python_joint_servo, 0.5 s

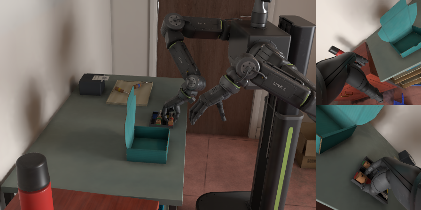R joints 100 -1 -129 117 53 -79 144, 393 19 28, 0 -1 -100, 97 -24 0, 18, tips 12 23 104, 20 53 106, 5 54 105, -9 36 47, -18 35 43. L joints -58 64 85 127 86 -81 11, 335 460 254, 0 0 -100, -100 0 0, 81, tips 13 10 103, 18 -89 104, 3 -90 105, -11 -90 102, -24 -88 86. Torso joints 699. Base. Camera 587 1511 787, -8 -91 -42, -100 8 2
right.servo_j([1.737, -0.018, -2.244, 2.041, 0.929, -1.385, 2.505])
right.gripper.move(0.018)
right.move_thumb(0.012, 0.023, 0.104)
right.move_index(0.020, 0.053, 0.106)
right.move_middle(0.005, 0.054, 0.105)
right.move_ring(-0.009, 0.036, 0.047)
right.move_little(-0.018, 0.035, 0.043)
left.servo_j([-1.019, 1.109, 1.481, 2.224, 1.499, -1.407, 0.195])
left.gripper.move(0.081)
left.move_thumb(0.013, 0.010, 0.103)
left.move_index(0.018, -0.089, 0.104)
left.move_middle(0.003, -0.090, 0.105)
left.move_ring(-0.011, -0.090, 0.102)
left.move_little(-0.024, -0.088, 0.086)
torso.move(0.699)
base.move(0.000, 0.000, 0.000)

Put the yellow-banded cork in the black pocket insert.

right.gripper.move(0.025)
right.move_thumb(0.012, 0.021, 0.104)
right.move_index(0.020, 0.059, 0.106)
right.move_middle(0.005, 0.058, 0.105)
right.move_ring(-0.009, 0.035, 0.049)
right.move_little(-0.018, 0.035, 0.045)
